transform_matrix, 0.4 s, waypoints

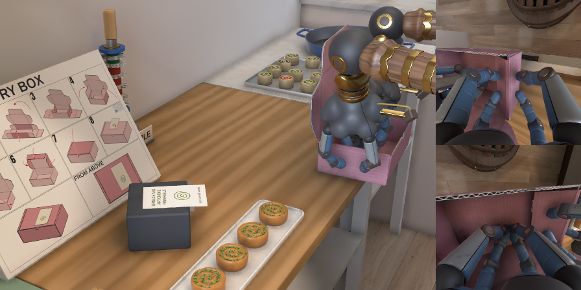R 516 -82 23, -1 41 -91, 70 65 29, 0, tips 0 -7 179, 9 3 180, 0 12 180, -9 3 179. L 494 26 54, 2 -41 -91, -74 61 -29, 52, tips 0 35 179, 36 -1 180, 1 -37 180, -35 1 179. Base. Camera 158 1192 647, 45 -78 -43, -87 -50 -1
right matrix: -0.711 0.703 -0.006 0.516 0.638 0.649 0.414 -0.082 0.295 0.291 -0.910 0.023; gripper: 0.000; thumb: 0.000 -0.007 0.179; index: 0.009 0.003 0.180; middle: 0.000 0.012 0.180; ring: -0.009 0.003 0.179
left matrix: -0.674 -0.738 0.020 0.494 -0.680 0.610 -0.407 0.026 0.288 -0.288 -0.913 0.054; gripper: 0.052; thumb: 0.000 0.035 0.179; index: 0.036 -0.001 0.180; middle: 0.001 -0.037 0.180; ring: -0.035 0.001 0.179
base: 0.000 0.000 0.000

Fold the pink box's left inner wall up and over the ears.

right matrix: -0.711 0.704 -0.006 0.516 0.640 0.649 0.411 -0.082 0.293 0.289 -0.911 0.013; thumb: 0.000 0.017 0.163; index: -0.028 0.000 0.153; middle: 0.000 -0.024 0.154; ring: 0.026 0.000 0.153
left matrix: -0.676 -0.737 0.019 0.494 -0.679 0.612 -0.405 0.026 0.287 -0.287 -0.914 0.053; gripper: 0.047; thumb: 0.000 0.035 0.180; index: 0.034 0.002 0.179; middle: -0.003 -0.032 0.178; ring: -0.033 -0.003 0.178
